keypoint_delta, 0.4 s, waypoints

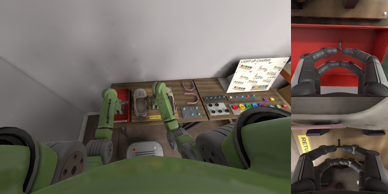R 73 760 355, -5 100 -1, -7 0 100, 10, tips 19 -13 130, 18 13 131, -18 6 130, -18 -7 130. L -210 765 315, 5 100 1, 8 0 -100, 9, tips 18 12 131, 18 -13 131, -18 -7 130, -18 6 130. Base. Head -5 60. Camera 780, 0 87 50, 100 0 0

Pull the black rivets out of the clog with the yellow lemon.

R500513500499500510500500490t500502500i500496499m500498499r500502499 L500513500500501510501501491t500497498i500504498m500503498r500497498 B500500500 E501500
